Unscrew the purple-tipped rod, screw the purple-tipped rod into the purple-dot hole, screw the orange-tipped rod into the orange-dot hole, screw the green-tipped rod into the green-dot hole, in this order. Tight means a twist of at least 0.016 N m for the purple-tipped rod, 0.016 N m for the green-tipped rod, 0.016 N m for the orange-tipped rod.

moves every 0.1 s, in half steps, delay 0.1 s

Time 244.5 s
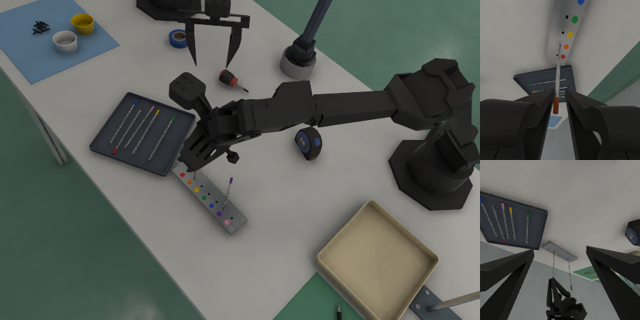C557 R500640396503586449600499504066 L495645343455586524452500412013

L501478498501372508500
L498496499499374504500
L497508498497372500500
L499512494496368499500
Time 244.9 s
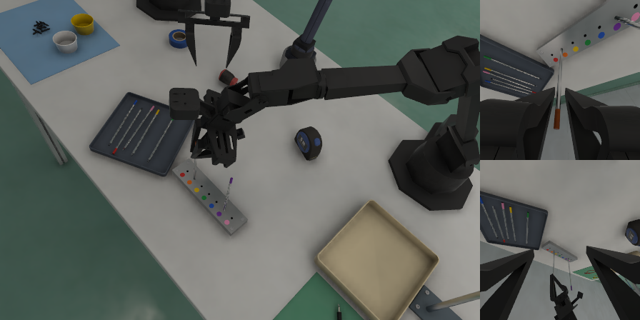C557 R500640396503586449600499504066 L495648342452587486534503406012

L500512493494368498500
L505482494493386502500
L505458496494414508500
L505454496496448509500
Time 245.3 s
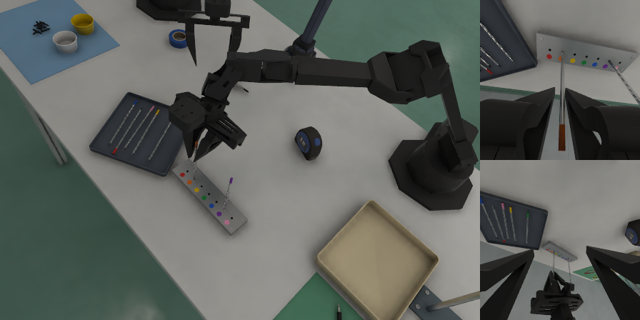C557 R500640396503586449600499504066 L496651341474587458586501449012

L501462498497474508500
hold
hold
L497460498500514507487
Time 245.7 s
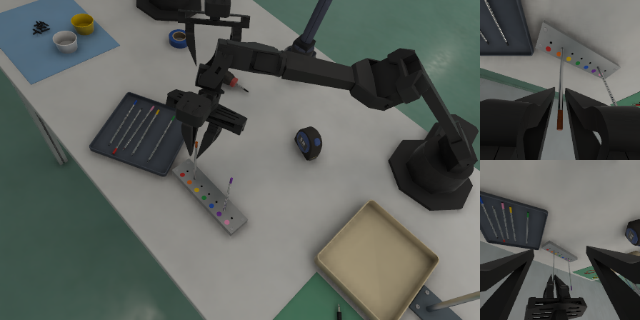C557 R500640396503586449600499504066 L496648341480586454593502464012

L497446498500532510500
L497438498499564512500
L494422501499590514500
L493422502498608516500
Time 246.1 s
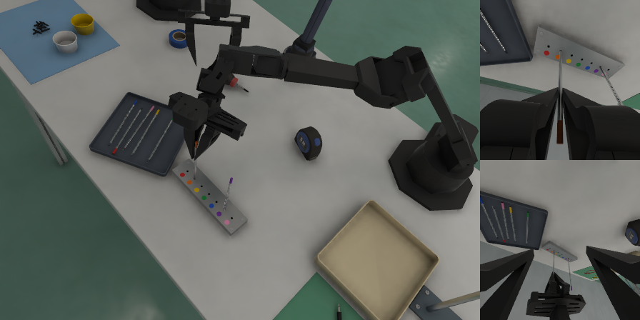C557 R500640396503586449600499504066 L496650341473587459584500445004

L495420504497614518500
L496420502497614518500
L496424502497612518500
L494438501499610514500
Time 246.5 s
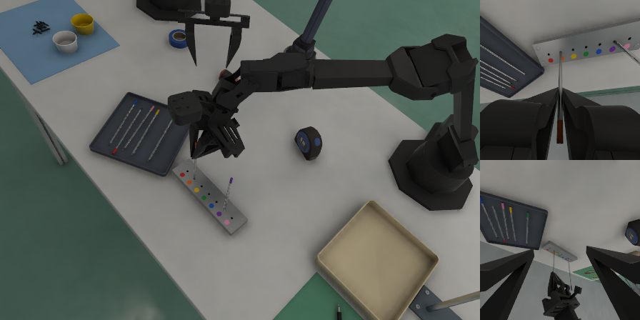C557 R500640396503586449600499504066 L495650342455587483534499406004

L494454501502610511500
L494456501502610511500
L494458501503612510500
L496456502503614510500
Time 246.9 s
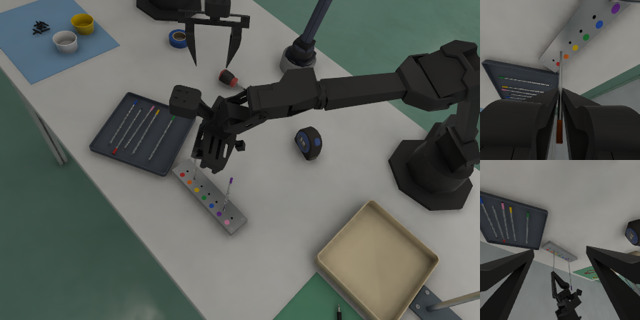C557 R500640396503586449600499504066 L495650343452587509480499402004

L496456502503612510500
L497456500503594510500
L498456499502570511500
L497456498502542511500
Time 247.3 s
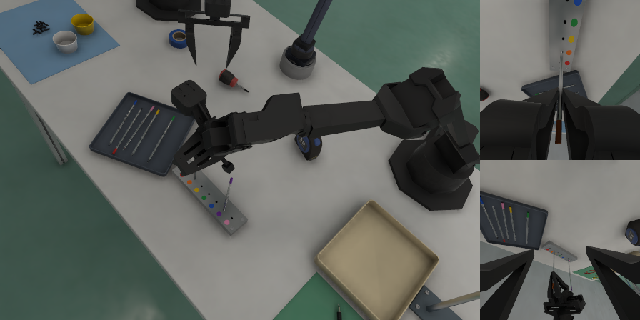C557 R500640396503586449600499504066 L496651345469587538423501436004

hold
hold
hold
L495420496498484516510
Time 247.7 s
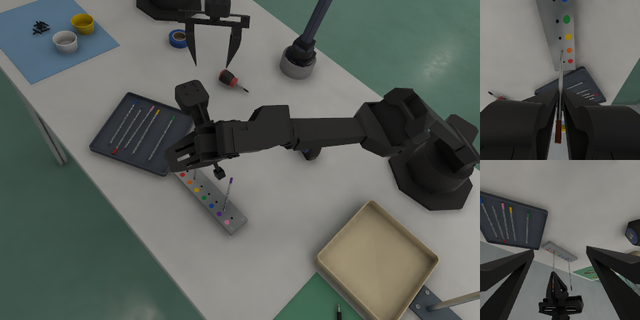C557 R500640396503586449600499504066 L496651345474587543415501447004

L494390498497464520509
L494384495499426522500
L495386494499394522500
L494398491499370522500
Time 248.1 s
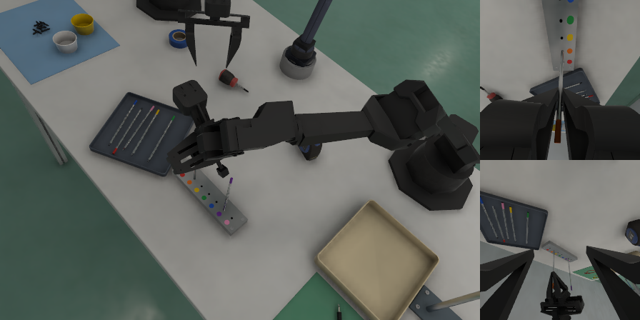C557 R500640396503586449600499504066 L496650345467587536430503429004

L496410489497362520500
L498434493500368517500
L500472500501374508500
L497498500499376504500
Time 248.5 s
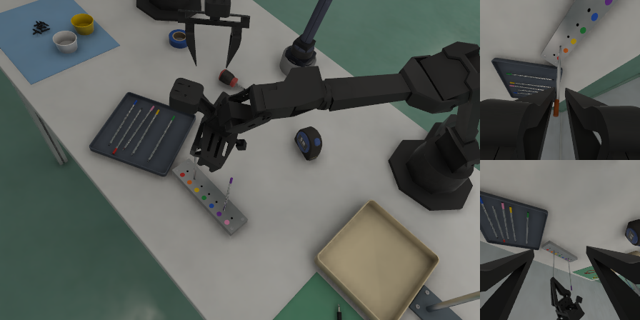C557 R500640396503586449600499504066 L495646343450586507490502401013

L496512499496372499500
L496516495494368498500
L498514493494368498500
L502482494495386504500
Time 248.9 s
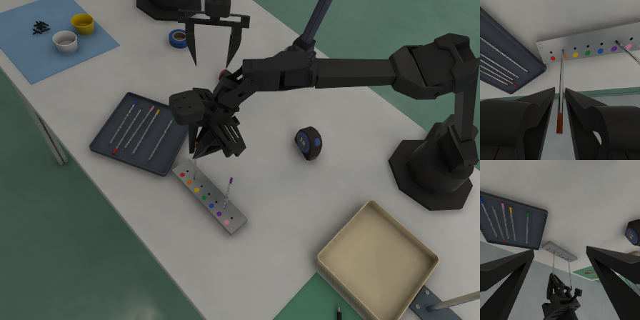C557 R500640396503586449600499504066 L495650342459588474558502419013

L505458496494414508500
L505454496496448509500
L502462497497474508500
hold
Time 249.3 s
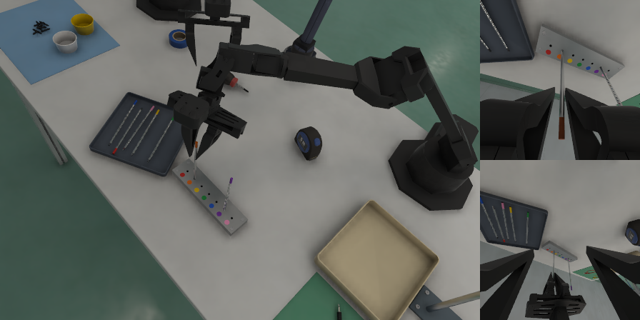C557 R500640396503586449600499504066 L496649342479587455592502460013

L498478499499496504500
L497480500
hold
hold
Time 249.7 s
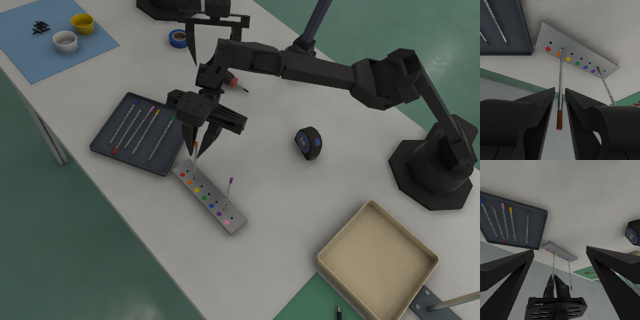C557 R500640396503586449600499504066 L497648341480586453593502464013

L496462499500514507487
L496444499500534510500
L494436501499566512500
L493428502499590514500
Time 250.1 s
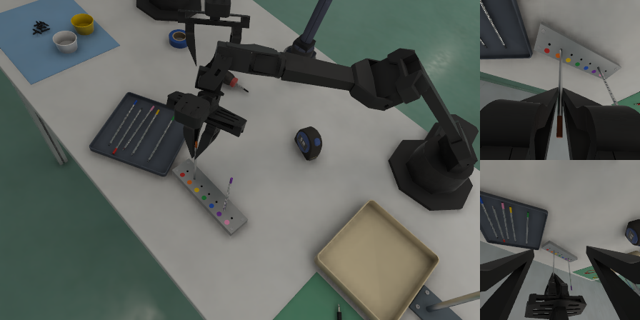C557 R500640396503586449600499504066 L496649341477587455589500455003

L493428502498608516500
L494428505498614516500
L495428504497614518500
L495430504496612515500
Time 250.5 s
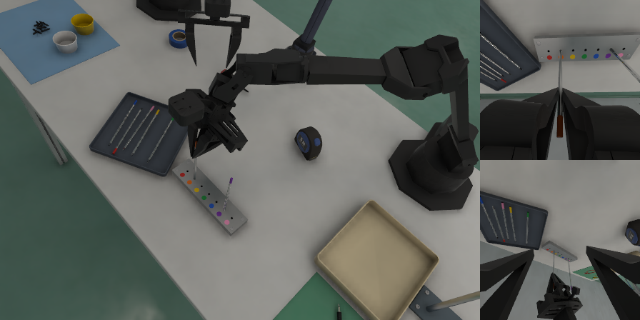C557 R500640396503586449600499503066 L496649342460587472556500417003

L495446504498612513500
L493462502500610510500
L493464502501612508500
L493464502501612508500
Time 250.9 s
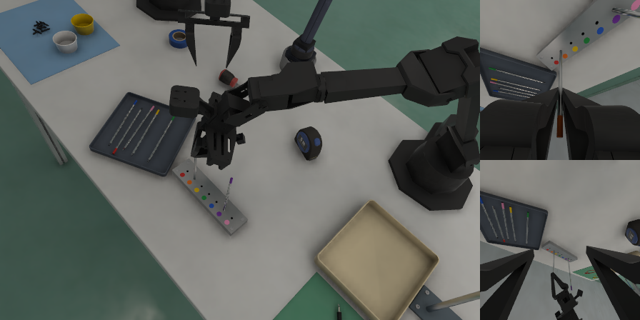C557 R500640396503586449600499504066 L495649343451587505488499401004

L496464502503614510500
L496464502503612510500
L499464502503594510500
L500464500503572510500
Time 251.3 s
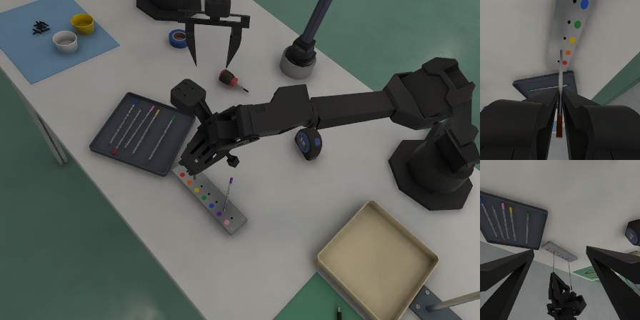C557 R500640396503586449600499504066 L496650344462587531437500422003

L500464497503544510500
hold
hold
L497426498498486513510
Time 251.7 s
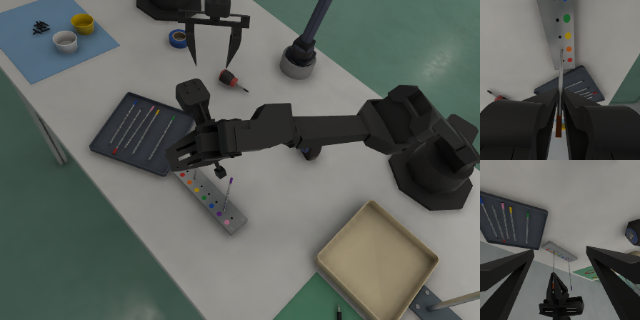C557 R500640396503586449600499504066 L496650345473586543415500447003

L496394499496462519509
L494388498497424520500
L494394498498394519500
L497428498502374514500
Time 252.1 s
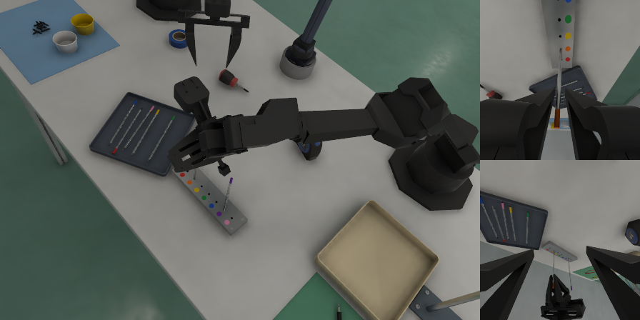C557 R500640396503586449600499503066 L495645344463586535431499428012

L501458496504366511500
L501474496503370510500
L500480497501374508500
L498496499499376504500
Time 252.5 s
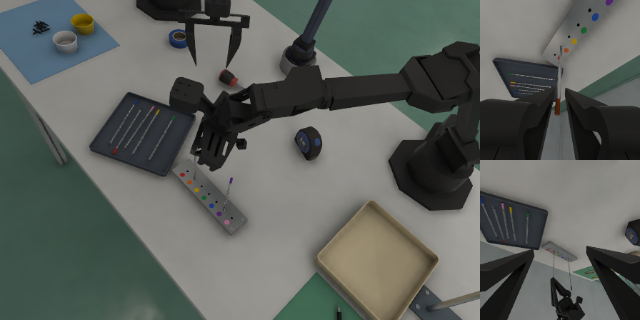C557 R500640396503586449600499504066 L495646343450587502499502400012

L498510496497372500500
L498516493494368498500
L499514492494368498500
L500484493493386502500
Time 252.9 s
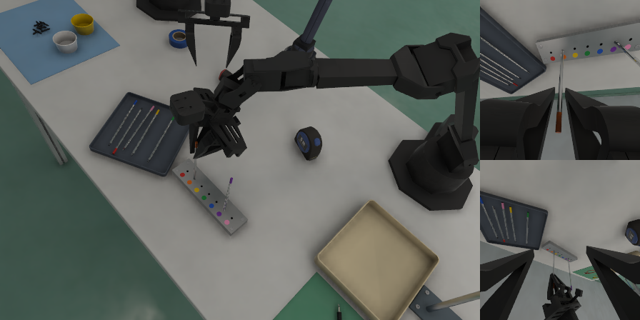C557 R500640396503586449600499504066 L496651342463588470566502425012

L504458495494414508500
L504454498496448509500
hold
hold
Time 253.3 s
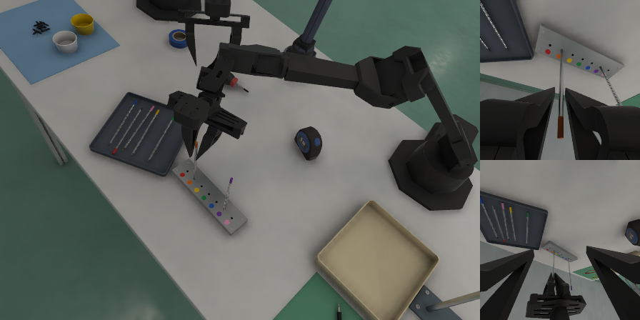C557 R500640396503586449600499504066 L496649341479587455592502460012

L497478500499496504500
L497478500
hold
L497476500499502504487
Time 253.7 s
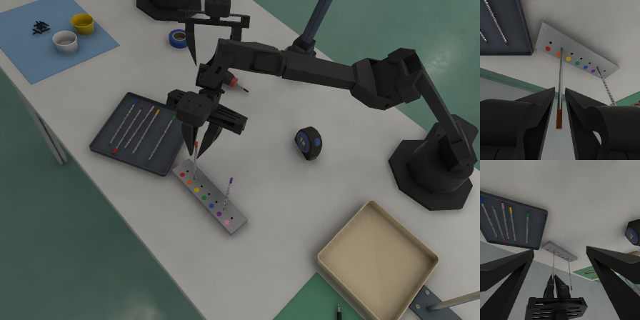C557 R500640396503586449600499504066 L497648341480586454593502464012

L497462498500514507500
L495446496500534510500
L494438498499564512500
L494438501499590512500
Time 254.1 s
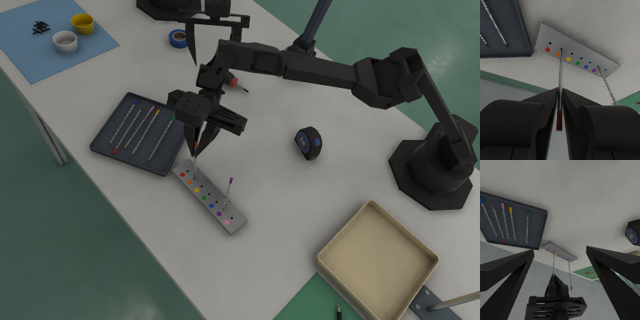C557 R500640396503586449600499504066 L496648341477586456589501455003

L493438502498606513500
L495436504496614515500
L495436504496614515500
L496440502496612515500
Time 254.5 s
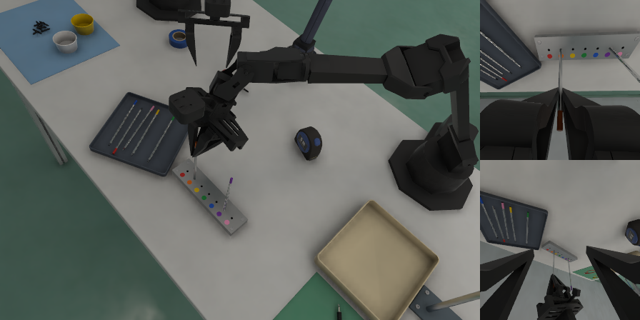C557 R500640396503586449600499503066 L496648342457587475549500413003

L496456502499610512500
L496470502501610508500
L496474502501612508500
L496474502502614507500
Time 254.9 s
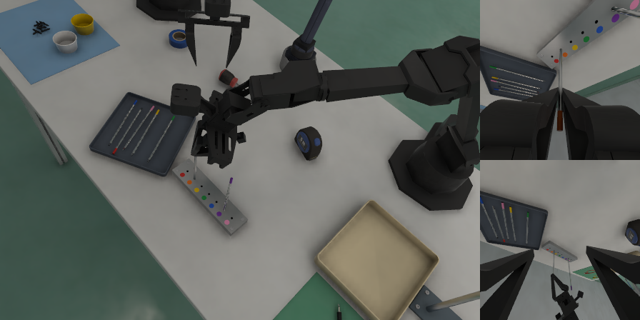C557 R500640396503586449600499503066 L495648343450587501496499400003

L496472502501614506500
L499472502502612507500
L500472500501594508500
L501472498501572508500
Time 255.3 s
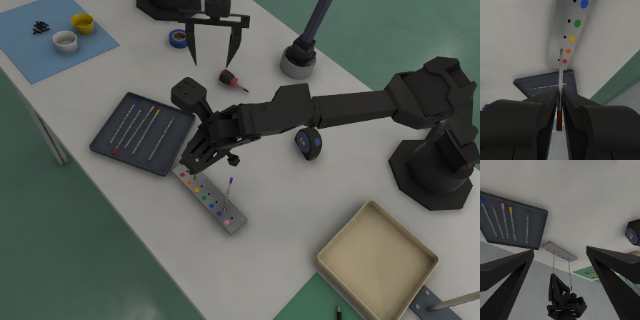C557 R500640396503586449600499504066 L496649344461587531437500422003

L500472497501544508500
hold
hold
L497434498499486512510
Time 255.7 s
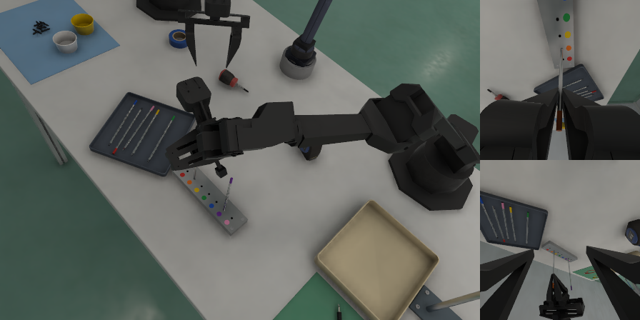C557 R500640396503586449600499504066 L496649345473586543416500446003

L497402498497464518500
L495392496497426518500
L494392498498396519500
L496426499501374516500
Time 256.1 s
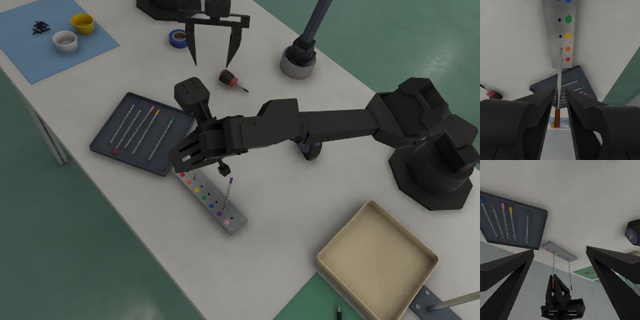C557 R500640396503586449600499503066 L496646344466586538426500433013

L498458499504366511500
L500474500503368510500
L500480500502372507500
L497496500498374503500
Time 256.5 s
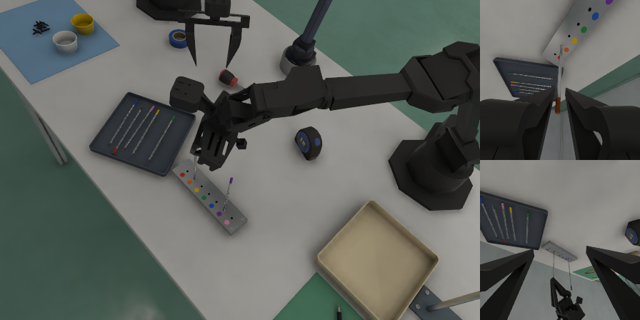C557 R500640396503586449600499503066 L495646343450586507490502401013

L494510498496372499500
L494516495494368498500
L498514493494368498500
L503482492495388504500
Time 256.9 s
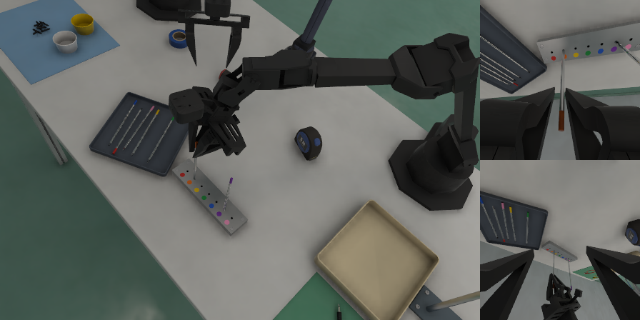C557 R500640396503586449600499504066 L495650342463588470566502425013

L506456495494414508500
L507452498496448509500
hold
hold
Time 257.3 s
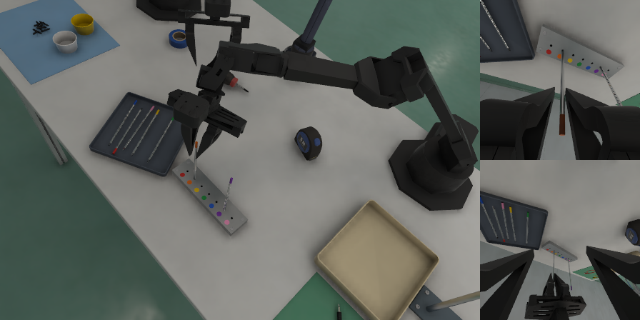C557 R500640396503586449600499504066 L496648342479587454592502462013

L497478500499496504500
hold
hold
L497462498500514507487
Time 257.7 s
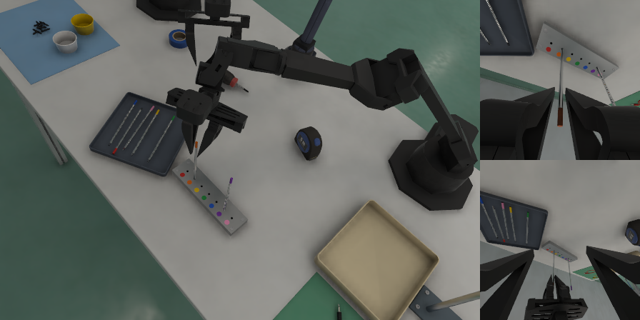C557 R500640396503586449600499504066 L497647342480586454593502464013

L495446496500534510500
L495438496499564512500
L493428500499590514500
L492428501498608516500
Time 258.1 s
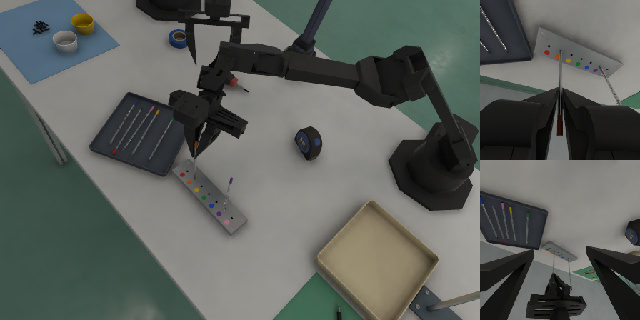C557 R500640396503586449600499503066 L496649342474587459584500446004

L493428502497614518500
L493428502497614518500
L493432502497612518500
L492448501499612514500
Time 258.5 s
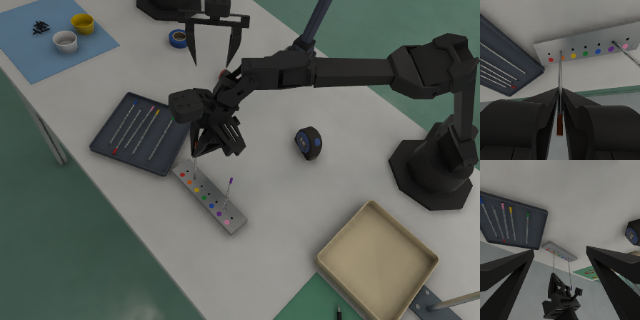C557 R500640396503586449600499503066 L496649343455587483535500406004

L492462501502612511500
L492466501502612511500
L492466501501612508500
L493466502501614508500
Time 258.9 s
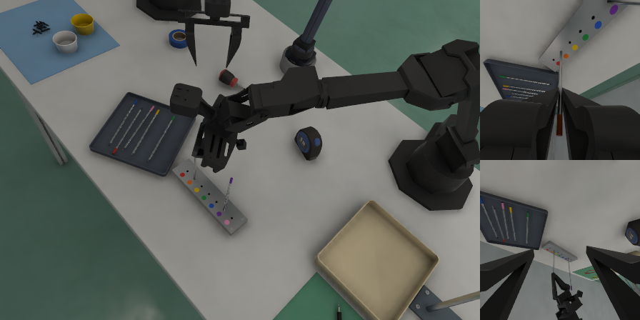C557 R500640396503586449600499504066 L496649344453587513472500404004

L495464504503612510500
L496464502503594510500
L497466500503572510500
L497466500503542510500
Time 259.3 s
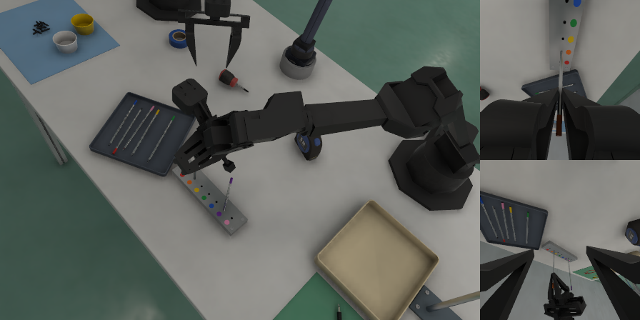C557 R500640396503586449600499504066 L496649344467587536427500432003

L497466498503522510500
hold
hold
L493428500499484514510
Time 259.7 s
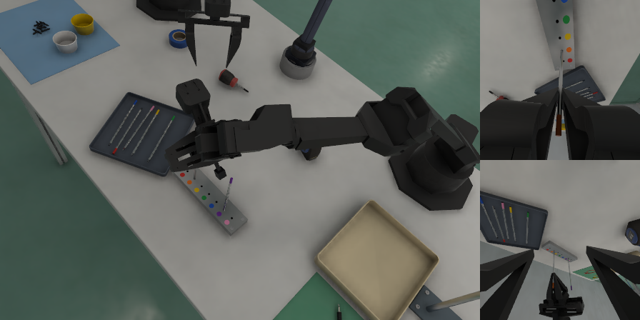C557 R500640396503586449600499503066 L497649345474586543415501447004

L490398503496462519509
L490392500497424520500
L491394498497394520500
L491404496499372522500
